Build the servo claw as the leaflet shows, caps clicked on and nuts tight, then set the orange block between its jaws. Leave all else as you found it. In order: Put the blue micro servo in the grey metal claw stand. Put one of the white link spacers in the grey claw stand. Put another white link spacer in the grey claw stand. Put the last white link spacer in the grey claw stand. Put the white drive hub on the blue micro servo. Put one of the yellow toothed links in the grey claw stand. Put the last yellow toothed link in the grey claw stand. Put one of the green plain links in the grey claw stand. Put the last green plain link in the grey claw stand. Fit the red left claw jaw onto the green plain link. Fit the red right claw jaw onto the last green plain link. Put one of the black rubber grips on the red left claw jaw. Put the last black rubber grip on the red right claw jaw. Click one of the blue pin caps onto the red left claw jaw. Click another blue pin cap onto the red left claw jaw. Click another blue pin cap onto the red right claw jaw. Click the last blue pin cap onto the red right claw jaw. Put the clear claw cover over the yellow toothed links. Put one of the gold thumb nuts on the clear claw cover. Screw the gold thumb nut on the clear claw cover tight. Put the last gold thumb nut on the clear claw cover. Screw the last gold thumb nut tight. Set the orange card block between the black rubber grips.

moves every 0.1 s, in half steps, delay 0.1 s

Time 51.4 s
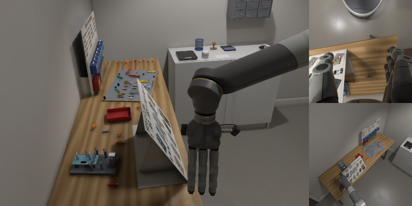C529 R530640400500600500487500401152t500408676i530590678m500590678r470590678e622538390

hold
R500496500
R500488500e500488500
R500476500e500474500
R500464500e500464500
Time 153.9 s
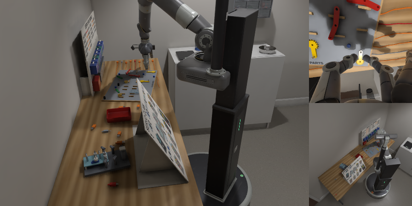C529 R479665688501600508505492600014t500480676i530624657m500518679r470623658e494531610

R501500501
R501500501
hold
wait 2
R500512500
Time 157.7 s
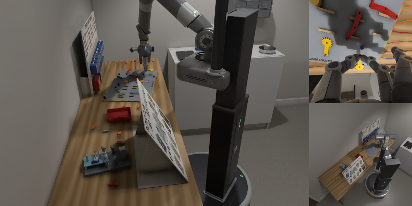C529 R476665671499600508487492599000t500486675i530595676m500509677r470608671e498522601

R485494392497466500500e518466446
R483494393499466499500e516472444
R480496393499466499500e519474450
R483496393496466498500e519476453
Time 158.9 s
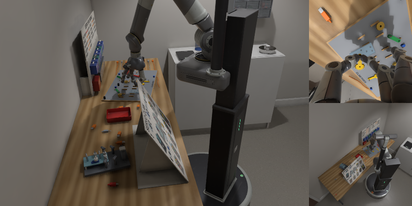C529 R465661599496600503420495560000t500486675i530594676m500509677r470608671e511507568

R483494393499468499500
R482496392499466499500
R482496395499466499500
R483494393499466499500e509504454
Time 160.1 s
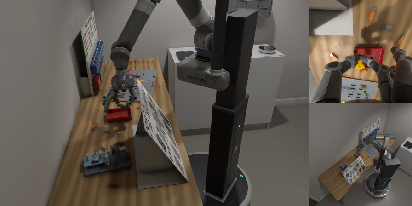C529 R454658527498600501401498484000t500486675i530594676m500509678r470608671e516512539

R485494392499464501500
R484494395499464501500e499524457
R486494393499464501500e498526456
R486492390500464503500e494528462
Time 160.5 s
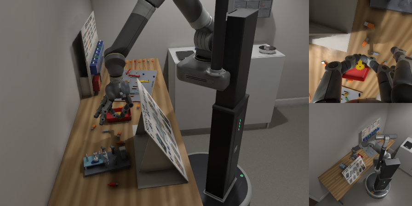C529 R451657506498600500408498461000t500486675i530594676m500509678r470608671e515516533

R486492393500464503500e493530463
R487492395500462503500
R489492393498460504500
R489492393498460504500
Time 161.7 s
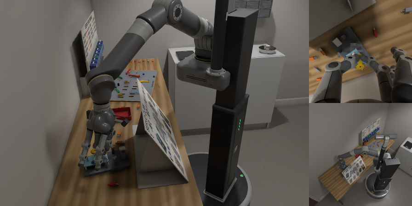C529 R444656442493600495464493407000t500486675i530594676m500509678r470608671e509543510

R499510501
R500506503
hold
R500502500
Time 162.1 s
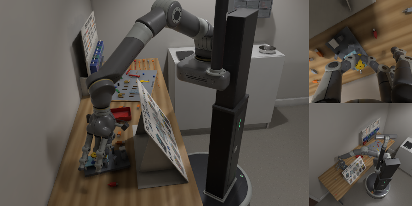C529 R444658442493600495464492407000t500486675i530594676m500509678r470608671e508543510

R500500500
hold
hold
hold
hold
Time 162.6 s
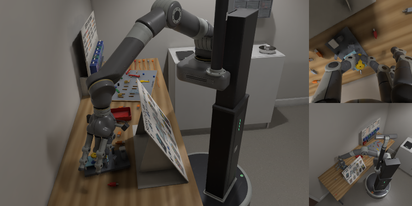C529 R444658441493600494464492407000t500486675i530594676m500509678r470608671e508544510

R501502501498504504500
R503504503495510507500
R503504503497508506500
R501506501
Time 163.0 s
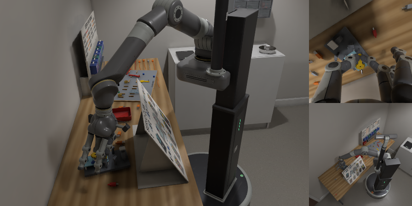C529 R444659442489599493460489409000t500486675i530594676m500509678r470608671e510542510

R500508500
R500510500
R500510500
R500512500
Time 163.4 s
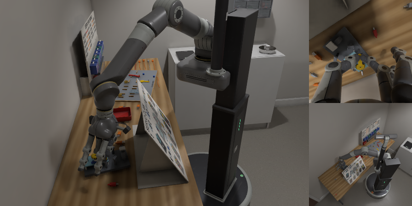C529 R444661442489599493460489409000t500486675i530594676m500509678r470608671e510543509

R500510500
R500506500
R501502501
R501502501
hold
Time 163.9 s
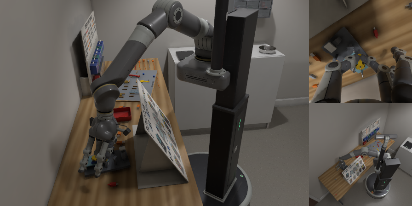C529 R444662442488599493460489409000t500486675i530594676m500509678r470608671e509543509

hold
Rt500504498m500493497
Rt500499500m500499500
Rt500498500m500502500
Rt500498500m500503500
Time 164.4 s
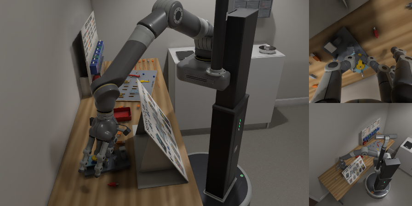C529 R444662442488599493460489409001t500485675i530594676m500509678r470608671e509543509

Rt500498500m500504500
Rt500498500
Rm500503501
Rt500501500i500507497m500504501r500504497
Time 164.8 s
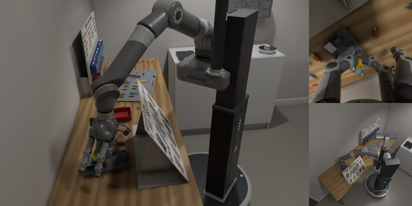C529 R444663442489599493460489409007t500482675i530594676m500513678r470608671e509544509

R500490500t500501500m500503500
R500472500i500506497
R501458513500508500500t500498500i500512493m500503500r500507495
R504454534501524499500t500497500i500516490r500510493
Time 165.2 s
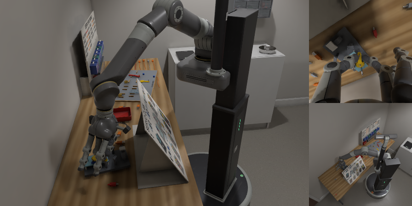C529 R444659442488599493460489409009t500483675i530601673m500516678r470608670e510542510

R509464563501544499500i500516490r500508494e529452514
R511486588500562497500i500513491r500510491e533452516
R514500604502572496500i500509493r500507494
R513504608502574496500r500507494
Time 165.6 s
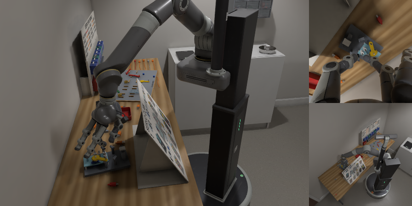C529 R446653458488599498428490431014t500480675i530621661m500518678r470619662e516532513

R513504608502574496500i500503497
R514506607500574494500r500502498
R513506608499576496500
R513504608499576496500i500503497r500501499
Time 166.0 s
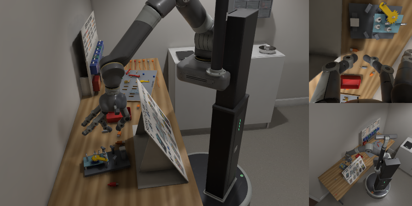C529 R449655482492600503402492482014t500480675i530622660m500518678r470624658e520524518

R513504608499574496500i500504496
R513504608500572497500e508484514
R513506608500570497500e507486513
R516506605499568499500i500505496
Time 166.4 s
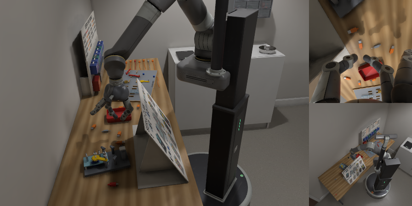C529 R452656509497600505411495544014t500480675i530621660m500518678r470625657e522518524

R515506608499564499500
R515504608499558499500i500503497
R517506607499554499500
R520506607500550500500
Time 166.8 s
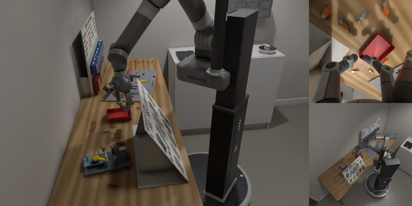C529 R455657533500600504440497580014t500480675i530625656m500518678r470625657e521514530

R520506607500546500500
R521506608500542500500
R523506607501538501500e486492529
R523506604501536501500e485494528
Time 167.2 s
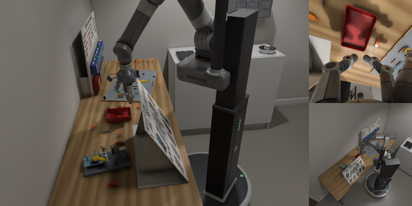C529 R459658554500600503467497594014t500480675i530625656m500518678r470625657e519512536

R524506606501534501500e480496535
R524508606501530501500e479498539
R523508607503526500500
R524506606503524500500
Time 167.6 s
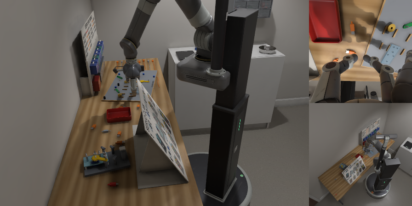C529 R465660580500600504494496600014t500480675i530625656m500518678r470625657e513511547

R525508604503522500500
R527508606503520500500
R528508604503516500500
R528508604503514500500
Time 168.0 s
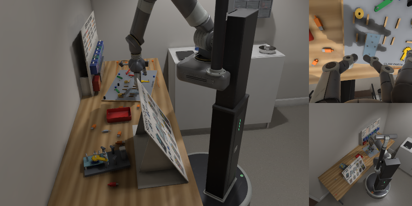C529 R470662600501600505508495600014t500480675i530625656m500518678r470625657e509511555

R528508604503512500500
R528508604503510500500
R527506603503508500500
R527506600503506500500
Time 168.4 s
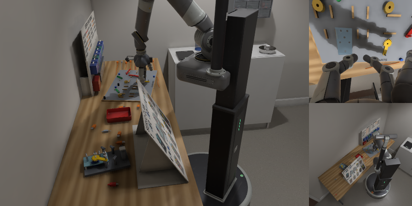C529 R476664624501600506516494598014t500480675i530625656m500518678r470625657e503513569

R526508587504504499500e482516549
R521506570e486514535
R515502549503502500500
R509502533
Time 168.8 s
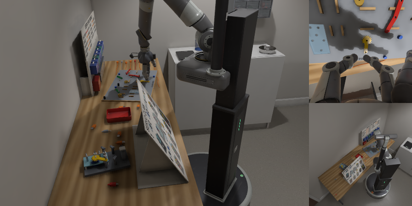C529 R481665642502600507519492598014t500480675i530625656m500518678r470625657e500516581

R505502520
R504500510
R503500506
R501500504
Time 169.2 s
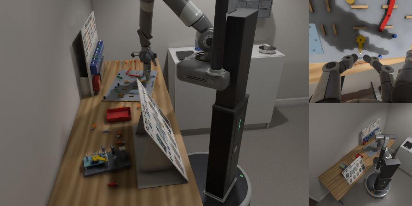C529 R482665646502600508519492598014t500480675i530625656m500518678r470625657e499517585

hold
hold
hold
hold
R501512501
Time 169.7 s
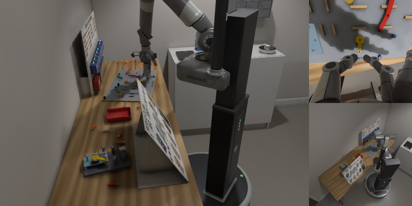C529 R482665646502600508519492598014t500480675i530625656m500518678r470625657e499517585

R501524501
R500532500503498500500
R500532500
R500526500500500500500
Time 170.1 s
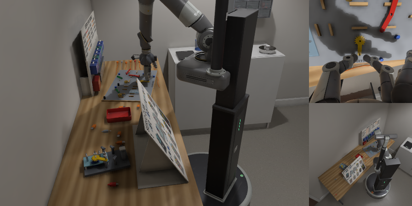C529 R482671646502600509518491598014t500480675i530625656m500518678r470625657e497519587

R500518500
hold
Rt500499501
hold
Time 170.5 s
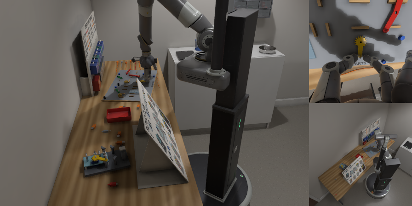C529 R482674646502600509519491598014t500481675i530625656m500518678r470625657e495521590

Rt500502501m500496500
Rt500503501m500495500
Rt500504501m500495500
Rt500505500m500495500
Rt500505500m500495500
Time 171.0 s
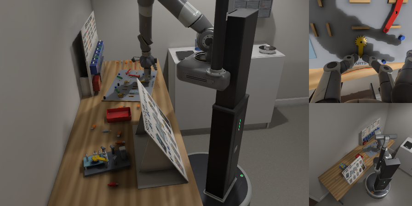C529 R482674646502600508519491598008t500483676i530625656m500514678r470625657e495521590

Rt500505500m500495500
Rt500501500i500499501m500497499
R500496503t500504498i500496503m500492496r500496503
R500490503t500508496i500493506m500487493r500493506
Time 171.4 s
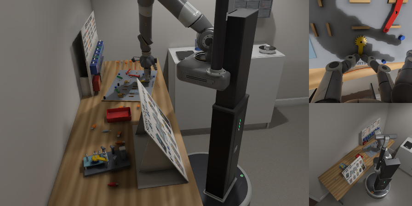C529 R482674646502600508519491598002t500486676i530625657m500511679r470625657e495521590

R500480500t500509495i500493506m500486493r500493506
R500472500t500510496i500492506m500486494r500492506
R500470500i500492506r500492506
R500474500i500492506r500492506
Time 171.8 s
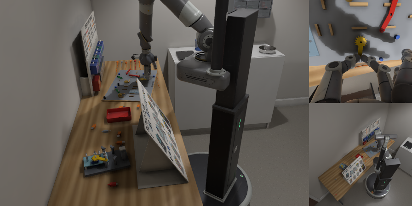C529 R482668646502600509519491598000t500487675i530614665m500510678r470614665e498518586

R501486499i500492505r500492505
R501496499i500492505r500492505
Ri500492505r500492505
Ri500492505r500492505
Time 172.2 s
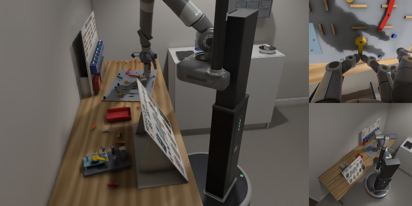C529 R482666646502600509519491598000t500487675i530606671m500510678r470606671e499517585

R500500497i500492504r500492504
R496498484500498500500
R491496467500494500500
R485496443499490501500i500497501r500497501
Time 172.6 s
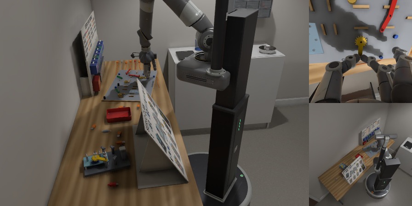C529 R482666644502600509517491598000t500487675i530597675m500510678r470597675e499517584

R481496423499486501500
R477496407497482500500
R474494398497482500500
R475494396497482500500
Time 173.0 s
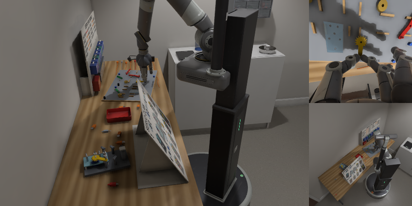C529 R477665626500600508506492600000t500487675i530595676m500510678r470595676e502513576

R475494396497482500500
R475496396497482500500
R475496396497480500500e520498439
R475494396497480500500e520500439
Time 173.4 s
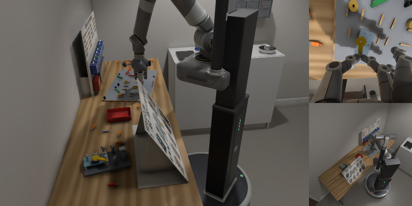C529 R471664602499600506492494599000t500487675i530595676m500510678r470595676e507511563

R475494396496482498500e519498447
R473494397496482498500t500506498m500490496e519500453
R473496397497482500500t500505498m500491496
R475494396497482500500t500503499i500502499m500493498r500502499
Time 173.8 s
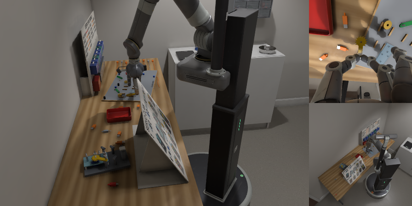C529 R466662579499600504478496597000t500487676i530595676m500510678r470595676e512511549

R475494396497480500500i500504498r500504498
R475494396497480500500i500506498r500506497
R473496397497482500500t500504498i500505498m500493497
R475496396497482500500
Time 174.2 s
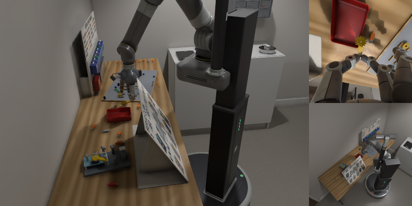C529 R460661556499600503464497593001t500486676i530600674m500510678r470599674e516512539

R475494396497482500500
R475494396499482501500i500501499r500502499
R475494396499482501500
R475494396499482501500
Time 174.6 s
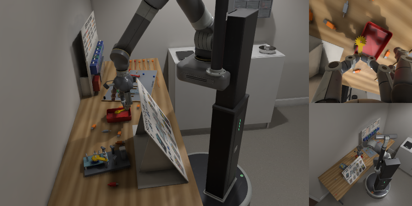C529 R454660532499600502451497587001t500486676i530601673m500510678r470601673e519515530

R474494398499482501500e509526456
R475494396499482501500
R475494396500482503500
R475494396500482503500
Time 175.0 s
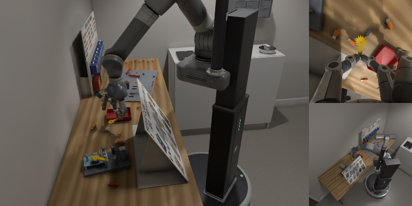C529 R449659509498600502439497579001t500486676i530602673m500510678r470602672e521521520

R476494397501482504500
R476494397500484506500
R476492394500484506500
R477492399500484506500t500505498m500493497
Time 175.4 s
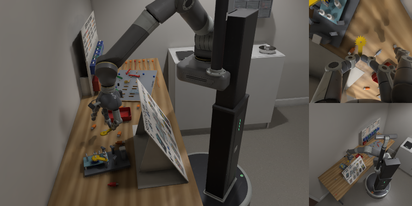C529 R443657486495600502430495571001t500486676i530602673m500510678r470602672e522528512

R478494406500484506500m500494497
R482496421500486506500
R485498440498490504500
R490502463500494503500
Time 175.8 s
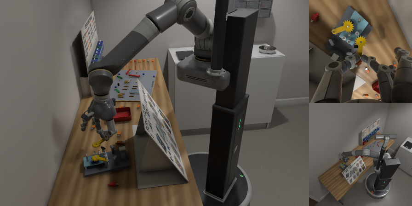C529 R439656465491600502422491562001t500486676i530602673m500510678r470602672e521539504

R494508481m500493497
R499510493499498501500t500504499
R500506497
R500504500
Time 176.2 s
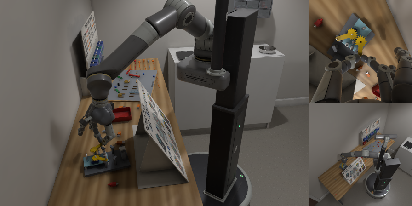C529 R438658462490599502421491560001t500486676i530602673m500510678r470602672e520541503

hold
hold
hold
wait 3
R501502504496502501500
